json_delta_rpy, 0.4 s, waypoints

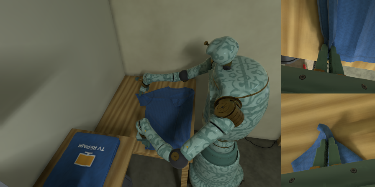R 674 -239 41, 46 -1 -89, -1 -100 0, 4. L 495 242 20, -3 1 -100, -100 0 3, 5. Base. Camera 250 863 1042, 27 -72 -64, -96 -25 -12

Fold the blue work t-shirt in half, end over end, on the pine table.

{"right": {"position": {"x": -18.7, "y": -0.8, "z": 42.6}, "rotation": {"roll": 0.0, "pitch": -0.8, "yaw": 0.0}, "grip": 0.06}, "left": {"position": {"x": -3.2, "y": -0.2, "z": 13.4}, "rotation": {"roll": -0.1, "pitch": -1.0, "yaw": 0.1}, "grip": 0.06}, "base": {"forward": -0.1, "left": -0.1, "turn_left": 0.0}}
